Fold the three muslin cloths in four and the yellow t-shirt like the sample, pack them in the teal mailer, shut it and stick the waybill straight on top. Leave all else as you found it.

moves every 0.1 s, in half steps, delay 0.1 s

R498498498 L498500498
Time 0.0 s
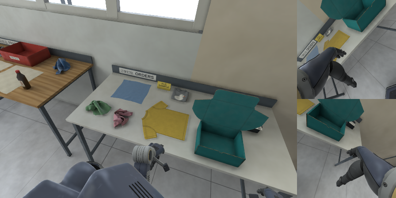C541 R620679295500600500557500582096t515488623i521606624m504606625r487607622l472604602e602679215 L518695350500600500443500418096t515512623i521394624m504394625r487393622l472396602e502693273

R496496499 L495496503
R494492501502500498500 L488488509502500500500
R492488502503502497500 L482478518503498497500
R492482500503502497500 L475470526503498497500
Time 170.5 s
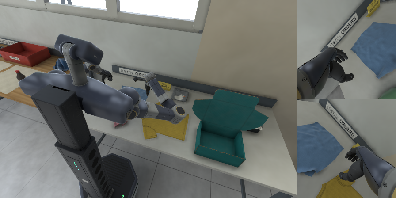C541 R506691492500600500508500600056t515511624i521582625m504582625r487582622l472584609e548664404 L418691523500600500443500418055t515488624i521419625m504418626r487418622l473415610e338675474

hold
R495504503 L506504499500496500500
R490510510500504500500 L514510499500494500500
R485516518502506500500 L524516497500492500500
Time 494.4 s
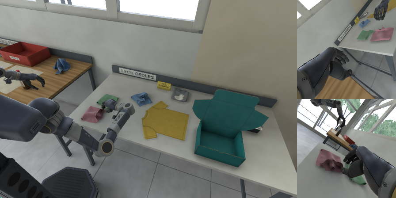C541 R427705453453584528429445544020t515529625i521563625m504564625r487564621l473566610e446687359 L303676479520597514420524445028t515475624i521432625m504432625r488431622l473430610e221664409

R503466503489522486500
R503466503489522486500
R503468503487520488500
R503468505487520488500e523468491
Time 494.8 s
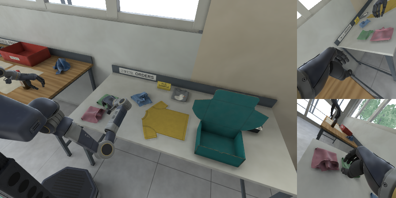C541 R428699454465590527432456558020t515529625i521563625m504564625r487564621l473566610e448684356 L303676479520597514420524445028t515475624i521432625m504432625r488431622l473430610e221664409

R504468507489522486500
R504470507489522486500
R504470507487522487500
R502470508487522487500
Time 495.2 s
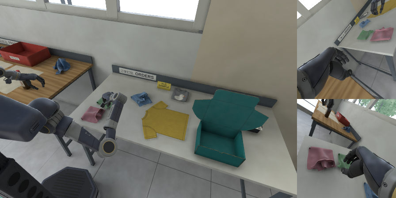C541 R430692456478595522439469573020t515529625i521563625m504564625r487564621l473566610e453677354 L303676479520597514420524445028t515475624i521432625m504432625r488431622l473430610e221664409

R500472508489520488500
R500476508492516490500
R501482506494512493500
R500488502495508495500
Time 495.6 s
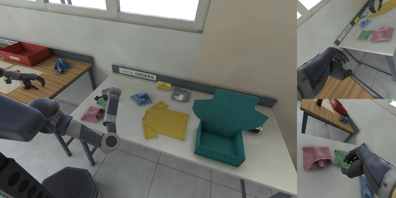C541 R430687458489598517448480583020t515529625i521563625m504564625r487564621l473566610e458668356 L303676479520597514420524445028t515475624i521432625m504432625r488431622l473430610e221664409

R500494500
hold
hold
R490498500500504500500t500492500i500509500m500508500r500509500l500509500e502492502
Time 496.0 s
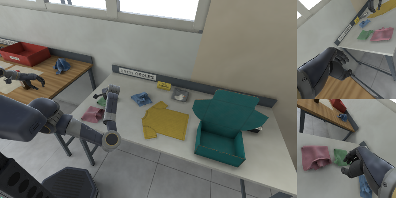C541 R431686458491598515449483584020t515529625i521563625m504564625r487564621l473566610e459665357 L303676479520597514420524445028t515475624i521432625m504432625r488431622l473430610e221664409

R478500503498508500500t500483500i500517500m500517500r500517500l499517500e505488503
R464500506498510498500t500476500i500524501m500524500r500524500l499521500
R453502508498514498500i500518500l501515499
R445504510496518499500
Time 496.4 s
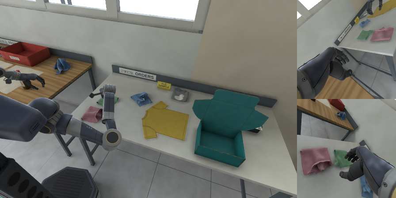C541 R425686459492599514455484588057t515511625i521583626m504583625r487584622l472585610e460663358 L303676479520597514420524445028t515475624i521432625m504432625r488431622l473430610e221664409

R439506511496520499500l501504499
R437508512495520497500e508480545
R437510512495520497500e506480554
R439512509496520499500e500490557
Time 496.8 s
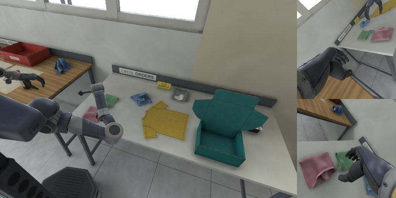C541 R410689463496599510470489595070t515504625i521589625m504589625r487589622l473590609e461659368 L303676479520597514420524445028t515475624i521432625m504432625r488431622l473430610e221664409

R441514509496520499500e494498565
R442514508494520499500e491498570
R442516508494520499500e486500575
R442518508496518499500e481504574
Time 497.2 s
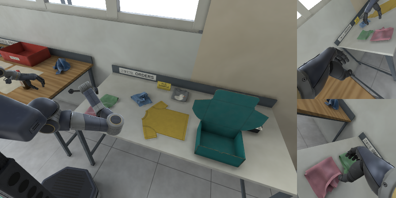C541 R399692465498600507483493598070t515504625i521589625m504589625r487589622l473590609e460659379 L303676479520597514420524445028t515475624i521432625m504432625r488431622l473430610e221664409

R442518508496516501500e478508568
R440522507497512503500
R436528506497510503500
R436532506497508505500
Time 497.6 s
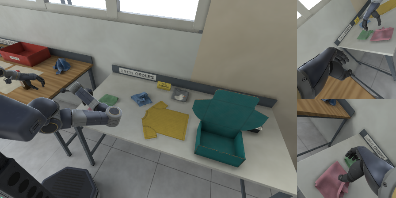C541 R386696467498600504494496600070t515504625i521589625m504589625r487589622l473590609e455661394 L303676479520597514420524445028t515475624i521432625m504432625r488431622l473430610e221664409

R438534507497508505500
R446536506497508505500e463520545
R453540502497508503500e468520534
R467544501498508502500e473526518
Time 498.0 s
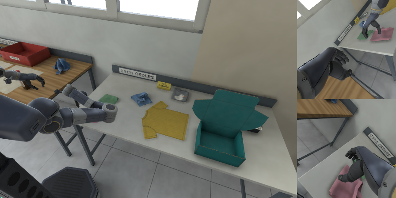C541 R372706468495600501501499600070t515504625i521589625m504589625r487589622l473590609e445667407 L303676479520597514420524445028t515475624i521432625m504432625r488431622l473430610e221664408

R482546500499506504500e482526504
R494554499e492528490
R502560498e494528483
R505552497500500500500e498522482
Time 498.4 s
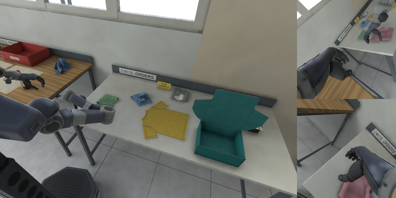C541 R369716469493600500504500600070t515504625i521589625m504589625r487589622l473590609e443671407 L303676479520597514420524445028t515475624i521432625m504432625r488431622l473430610e221664408

R509540496e502516481
R515528493e508510480
R521516491
R521506491
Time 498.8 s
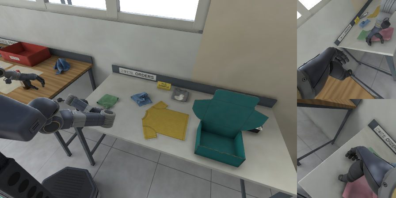C541 R372724468493600500504500600070t515504625i521589625m504589625r487589622l473590609e444675402 L303676479520597514420524445028t515475624i521432625m504432625r488431622l473430610e221664408

R519500492
R524498489
R532498487
R536500486
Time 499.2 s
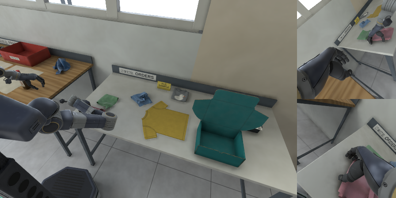C541 R377725466493600500504500600070t515504625i521589625m504589625r487589622l473590609e446675398 L303676479520597514420524445028t515475624i521432625m504432625r488431622l473430610e221664408

R536500486
R536498486e520486471
R534498486e520484471
R536500486e518486469
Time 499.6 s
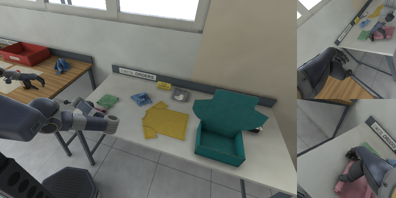C541 R386725463493600500504500600070t515504625i521589625m504589625r487589621l473590609e452672389 L303676479520597514420524445028t515475624i521432625m504432625r488431622l473430610e221664408

R534500486e516488470
R526498490e513490477
R519498492e507492486
hold
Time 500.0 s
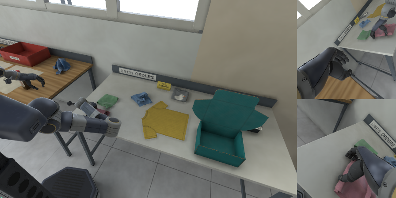C541 R391725461493600500504500600070t515504625i521589625m504589625r487589621l473590609e455671384 L303676479520597514420524445028t515475624i521432625m504432625r488431622l473430610e221664408

hold
hold
hold
R507500496
R517500494
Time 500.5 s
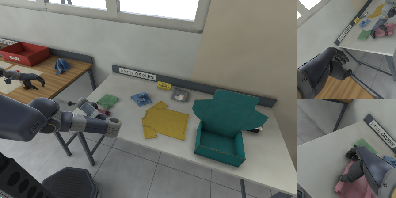C541 R392725461493600500504500600070t515504625i521589625m504589625r487589621l473590609e455670383 L303676479520597514420524445028t515475624i521432625m504432625r488431622l473430610e221664409

R525498491
R532498487
R538500486
R544500484
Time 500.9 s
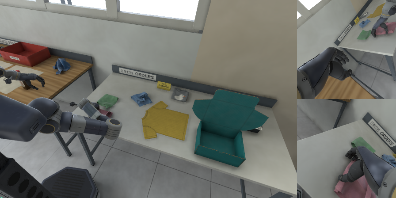C541 R398725459493600500504500600070t515504625i521589625m504589625r487589621l473590609e458668376 L303676479520597514420524445028t515475624i521432625m504432625r488431622l473430610e221664409

R546498484e514472462
R546498484e515470464
R546500484e511474465
R546500484e510474463
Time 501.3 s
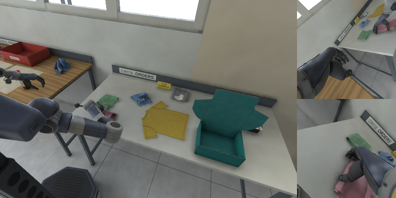C541 R407725456493600500504500600070t515504625i521589625m504589625r487589621l473590609e460663369 L303676479520597514420524445028t515475624i521432625m504432625r488431622l473430610e221664408

R546498484e507472468
R545500482e507470468
R546500484
R546500484
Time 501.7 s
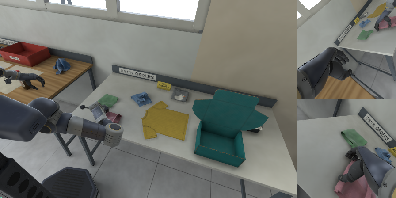C541 R418725452493600500504500600070t515504625i521589625m504589625r487589621l473590609e462655360 L303676479520597514420524445028t515475624i521432625m504432625r488431622l473430610e221664409

R540498485
R534498486
R526500490
R519500494
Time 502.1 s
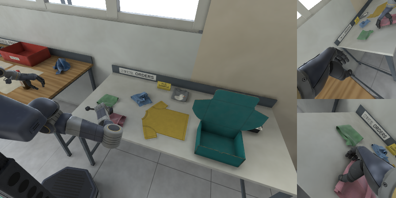C541 R426725450493600500504500600070t515504625i521589625m504589625r487589621l473590609e462650355 L303676479520597514420524445028t515475624i521432625m504432625r488431622l473430610e221664409

hold
R502498498
hold
hold
hold
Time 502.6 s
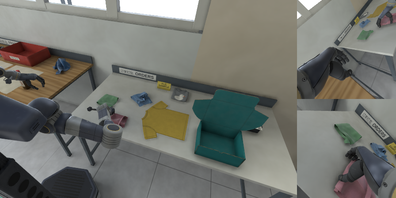C541 R428725449493600500504500600070t515504625i521589625m504589625r487589621l473590609e463650355 L303676479520597514420524445028t515475624i521432625m504432625r488431622l473430610e221664409

R490496500t500505500i500493500m500494500r500494500l500495500
R482492504t500512500i500487500m500488500r500488500l500489500
R481482506i500487500m500488500r500488500
R485472505t500511500i500495500m500494500r500495500
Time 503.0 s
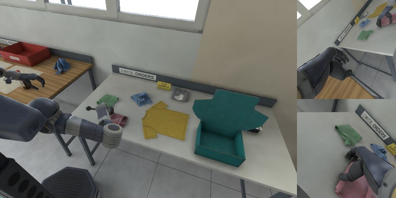C541 R426724450493600500504500600055t515511625i521580625m504581625r487581622l473581611e463650355 L303676479520597514420524445028t515475624i521432625m504432625r488431622l473430610e221664409

R493460504t500503500i500496500m500495500r500496500e506474507
R497448505t500502500l499498500e508458507
R499440506i500499500m500499500r500493500l499494500e506452509
R501438506502496500500t500506499i500497500m500499500r500499500l500498500e503450505
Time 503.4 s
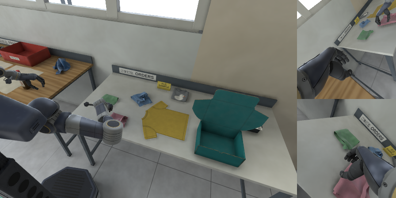C541 R424714451493600500504500600043t516517625i521574625m504575625r487576622l472578609e463645357 L303676479520597514420524445028t515475624i521432625m504432625r488431622l473430610e221664409

R504442507503488497500t500502500i500499500
R504444509505480497500t500506499i500497500m500497500
R504444509505476497500t499499500i500501500m500499500
R506444511505476497500
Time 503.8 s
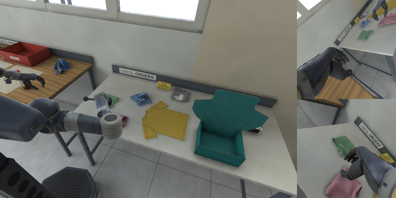C541 R425700454495600503491497599036t515522624i521572625m504573625r487575622l473576609e464632357 L303676479520597514420524445028t515475624i521432625m504432625r488431622l473430610e221664409

R508446510505476497500m500501500
R509448512506476499500e499492496
R507452513506476499500t500499500
R506458511505480497500
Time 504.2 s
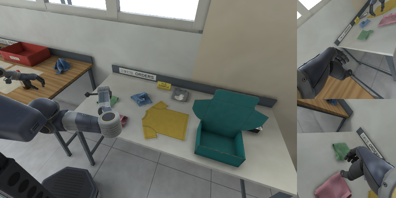C541 R427688457496600506473493596040t515520624i521574625m504574625r487575622l473576609e463630356 L303676479520597514420524445028t515475624i521432625m504432625r488431622l473430610e221664409

R506468507503486497500
R503478505504490499500
R500488502
R500496498500498500500
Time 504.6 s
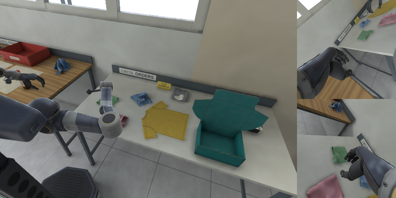C541 R428683459497600509465491593040t515519624i521574625m504574625r487575622l473576609e463632356 L303676479520597514420524445028t515475624i521432625m504432625r488431622l473430610e221664409

hold
hold
hold
B503495498
B507485494
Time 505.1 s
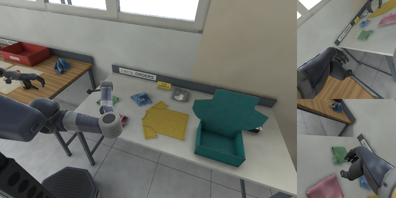C541 R428683459497600508465491593040t515519624i521574625m504574625r487575622l473576609e464632356 L303676479520597514420524445028t515475624i521432625m504432625r488431622l473430610e221664409

B511474490
B516465486
B520457482
B523450479
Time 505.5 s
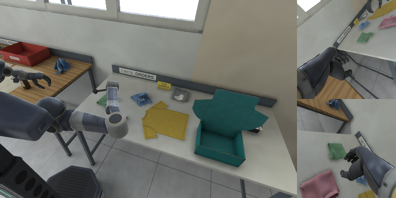C541 R445683459497600508468491594040t515519624i521574625m504574625r487575622l473576609e480632356 L320676484521597513419524447028t515475624i521432625m504432625r488431622l473430610e239664419

B524445477
B526442476
B526440476
B526441476
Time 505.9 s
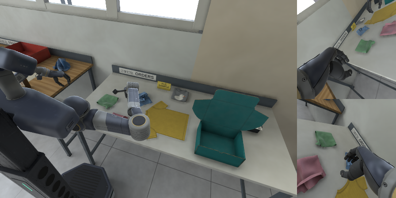C541 R478683459498600509475491596040t515519624i521574625m504574625r487575622l473576609e506632353 L356676492522597511415524453028t515475624i521432625m504432625r488431622l473430610e271664433

B525444476
B523449478
B520455482
B517463485
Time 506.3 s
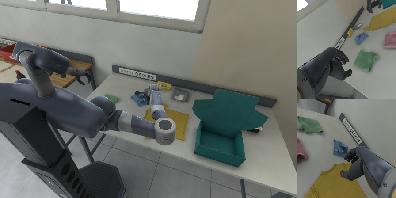C541 R508684456498600509481491598040t515519624i521574625m504574625r487575622l473576609e524632349 L388676497522597510412524459028t515475624i521432625m504432625r488431622l473430610e294664441

B513472488
B508482492
B503492497
hold
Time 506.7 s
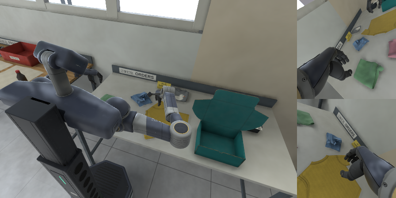C541 R525684453498600509484491598040t515519624i521574625m504574625r487575622l473576609e538632346 L407676499522597509411524462028t515475624i521432625m504432625r488431622l473430610e311664447

hold
hold
hold
hold
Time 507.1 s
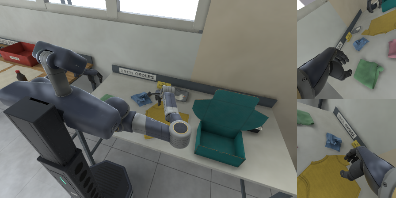C541 R524683453499600509484491598040t515519624i521574625m504574625r487575622l473576609e538632346 L406676498523597509411524462028t515475624i521432625m504432625r488431622l473430610e311664447

hold
hold
hold
R500498498 L508500498500498500500
